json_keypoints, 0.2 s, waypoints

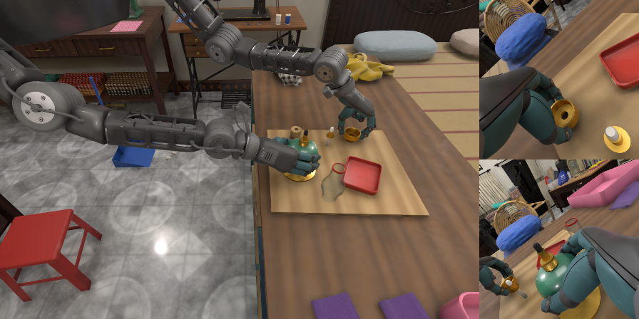R 611 272 82, 5 89 -46, 100 -5 1, 73, tips 15 2 124, 21 90 126, 4 90 125, -12 84 122. L 640 493 34, 1 0 -100, -86 -51 0, 40, tips 15 -19 124, 24 -75 125, 6 -73 125, -10 -43 55. Base. Camera 870 -176 541, -53 47 -70, 68 73 -2
{"right": {"points": [605.7, 165.3, 137.2, 564.8, 274.2, 82.0, 658.0, 269.5, 82.5], "thumb": [15.0, 1.8, 124.1], "index": [20.9, 90.2, 125.7], "middle": [3.9, 90.1, 125.1], "ring": [-12.3, 84.3, 121.6]}, "left": {"points": [639.7, 493.1, 153.7, 614.6, 477.3, 33.5, 666.3, 508.3, 33.8], "thumb": [15.0, -19.0, 124.2], "index": [23.8, -75.4, 125.1], "middle": [6.2, -73.0, 125.0], "ring": [-10.0, -43.3, 55.4]}, "base": [0.0, 0.0, 0.000]}

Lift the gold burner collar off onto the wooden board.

{"right": {"points": [605.8, 165.2, 137.5, 572.2, 273.7, 82.5, 650.5, 269.7, 82.6], "thumb": [17.6, 17.5, 124.2], "index": [20.0, 80.3, 126.1], "middle": [4.5, 83.5, 124.2], "ring": [-12.3, 84.1, 121.6]}, "left": {"points": [639.4, 493.0, 154.7, 620.9, 481.0, 34.6, 659.7, 504.4, 34.9], "thumb": [15.0, -26.5, 123.2], "index": [23.3, -71.5, 124.6], "middle": [6.2, -69.6, 124.5], "ring": [-9.9, -42.8, 55.8]}}
